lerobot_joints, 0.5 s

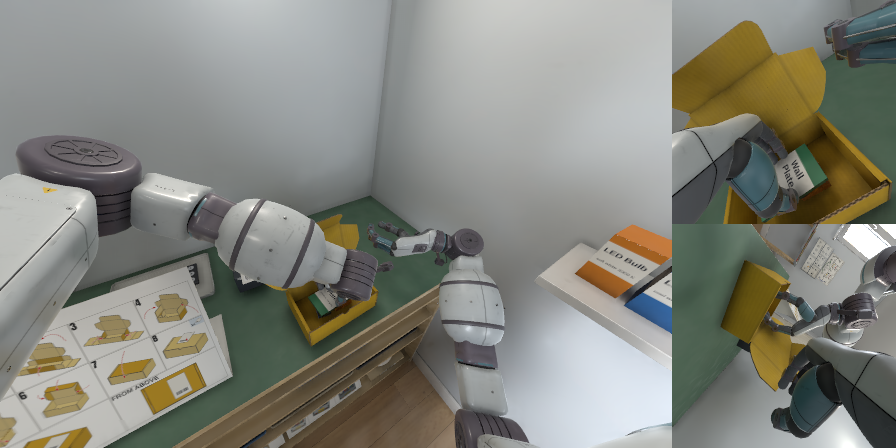R joints 26 13 20 101 99 -85 -151, 681 -250 1062, 86 51 1, -51 86 7, 32, tips 21 31 153, 30 84 154, 6 84 154. L joints 108 13 -118 118 52 -91 135, 544 -76 952, 1 1 -100, -92 -39 -1, 54, tips 22 -25 153, 30 -99 155, 5 -100 155. Torso joints 539. Base. Camera 152 -16 1529, 77 -14 -62, -18 -98 0
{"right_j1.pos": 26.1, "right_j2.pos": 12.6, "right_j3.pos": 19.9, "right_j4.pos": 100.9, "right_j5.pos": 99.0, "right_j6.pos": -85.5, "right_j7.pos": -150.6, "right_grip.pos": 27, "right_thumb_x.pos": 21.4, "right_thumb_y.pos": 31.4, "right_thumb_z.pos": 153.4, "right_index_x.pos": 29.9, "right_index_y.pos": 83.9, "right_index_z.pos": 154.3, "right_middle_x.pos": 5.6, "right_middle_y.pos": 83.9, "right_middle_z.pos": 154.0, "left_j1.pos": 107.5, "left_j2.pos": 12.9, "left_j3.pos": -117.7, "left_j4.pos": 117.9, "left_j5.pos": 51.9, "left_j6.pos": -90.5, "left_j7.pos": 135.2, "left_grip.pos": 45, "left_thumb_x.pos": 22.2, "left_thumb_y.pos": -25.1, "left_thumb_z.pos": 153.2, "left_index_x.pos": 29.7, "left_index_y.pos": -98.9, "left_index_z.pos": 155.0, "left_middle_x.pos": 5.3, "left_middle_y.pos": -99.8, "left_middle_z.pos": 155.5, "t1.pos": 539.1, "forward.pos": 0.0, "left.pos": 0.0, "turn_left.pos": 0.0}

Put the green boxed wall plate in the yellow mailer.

{"right_j1.pos": 26.1, "right_j2.pos": 12.6, "right_j3.pos": 19.9, "right_j4.pos": 100.9, "right_j5.pos": 99.0, "right_j6.pos": -85.5, "right_j7.pos": -150.6, "right_grip.pos": 27, "right_thumb_x.pos": 21.4, "right_thumb_y.pos": 31.4, "right_thumb_z.pos": 153.3, "right_index_x.pos": 29.9, "right_index_y.pos": 84.4, "right_index_z.pos": 154.4, "right_middle_x.pos": 5.6, "right_middle_y.pos": 83.9, "right_middle_z.pos": 154.0, "left_j1.pos": 105.7, "left_j2.pos": 12.6, "left_j3.pos": -118.7, "left_j4.pos": 116.9, "left_j5.pos": 49.9, "left_j6.pos": -90.2, "left_j7.pos": 135.8, "left_grip.pos": 33, "left_thumb_x.pos": 22.5, "left_thumb_y.pos": -33.6, "left_thumb_z.pos": 151.9, "left_index_x.pos": 29.7, "left_index_y.pos": -98.7, "left_index_z.pos": 155.0, "left_middle_x.pos": 5.8, "left_middle_y.pos": -92.8, "left_middle_z.pos": 154.0, "t1.pos": 538.9, "forward.pos": -0.2, "left.pos": 0.0, "turn_left.pos": 0.0}
